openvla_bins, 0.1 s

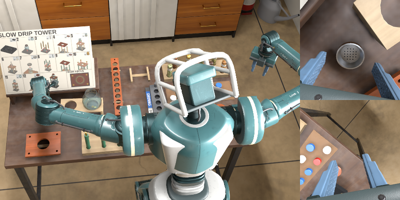R 505 -135 1952, -3 59 81, 88 40 -26, 44. L -485 52 1988, -2 58 81, 66 62 -43, 82. Base. Camera 1708, 3 -59 -81

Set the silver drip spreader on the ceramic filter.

128 128 128 128 128 128 102 128 130 131 128 128 128 191 128 128 128
